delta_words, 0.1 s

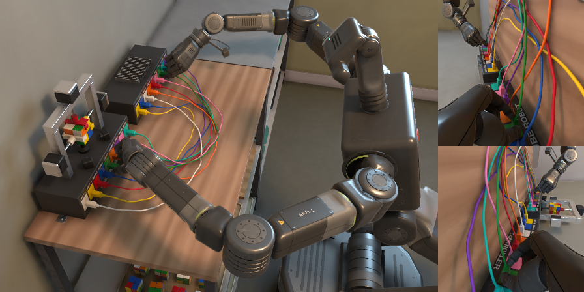R -173 882 1249, -74 66 14, -18 0 -98, 3, tips 16 34 124, 16 59 125, 6 45 63, -10 43 56, -22 42 51. L -273 883 819, -74 65 19, -26 -1 -97, 2, tips 16 -36 124, 16 -61 126, 7 -45 63, -10 -42 56, -22 -41 51. Base. Camera 930, 0 70 71, 100 0 0

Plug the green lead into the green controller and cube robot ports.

R left 3 down 1 away 2 tipaway 0 close 3t503533484i507467482m500500500r500500501l500500500 L left 5 down 1 near 1 tipaway 0 close 2t503466483i507536481m500500501r500500500l500500500 B500500500
